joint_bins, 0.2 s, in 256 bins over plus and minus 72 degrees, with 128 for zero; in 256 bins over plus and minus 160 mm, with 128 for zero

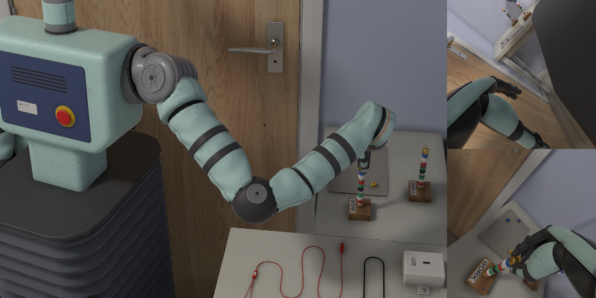R joints -26 48 53 100 112 -97 -12, 240 -607 134, -1 0 -100, 98 21 -1, 5, tips 11 31 104, 21 50 106, 6 47 104. L joints -8 -2 -24 144 67 -130 10, 248 60 81, 0 0 -100, -42 91 0, 81, tips 13 10 103, 18 -89 104, 3 -90 105. Torso joints 255. Base. Camera -1062 -901 1102, 74 36 -57, 42 -91 -4

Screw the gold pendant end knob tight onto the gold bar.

124 121 127 146 96 140 173 0 128 128 128 128 126 128 128 128 128 128 128 128 129 129 127 129 255 128 128 128 128 128 128 128 128 128 127 128 128 128
